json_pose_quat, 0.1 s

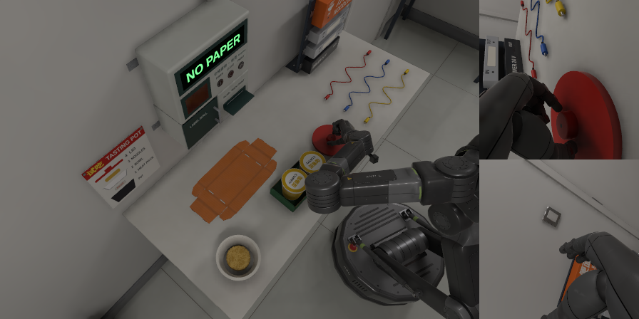R 508 -94 624, 69 72 1, 71 -68 -18, 96, tips 15 -12 123, 21 106 124, 4 106 125, -13 107 122, -28 104 102. L 435 229 28, 46 34 -82, -59 81 0, 28, tips 15 -16 124, 15 -75 125, 6 -43 75, -10 -40 66, -22 -39 60. Base. Camera -75 881 1124, 46 -21 -87, -42 -91 0
{"right": {"position": [0.508, -0.094, 0.624], "rotation": [0.339, -0.668, -0.215, -0.626], "gripper": 0.096, "thumb": [0.015, -0.012, 0.123], "index": [0.021, 0.106, 0.124], "middle": [0.004, 0.106, 0.125], "ring": [-0.013, 0.107, 0.122], "little": [-0.028, 0.104, 0.102]}, "left": {"position": [0.435, 0.229, 0.028], "rotation": [0.286, -0.296, 0.907, 0.095], "gripper": 0.028, "thumb": [0.015, -0.016, 0.124], "index": [0.015, -0.075, 0.125], "middle": [0.006, -0.043, 0.075], "ring": [-0.010, -0.040, 0.066], "little": [-0.022, -0.039, 0.060]}, "base": [0.000, 0.000, 0.000]}

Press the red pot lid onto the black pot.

{"left": {"gripper": 0.022, "thumb": [0.015, -0.020, 0.124], "index": [0.015, -0.071, 0.125], "middle": [0.006, -0.043, 0.074], "little": [-0.021, -0.039, 0.060]}}
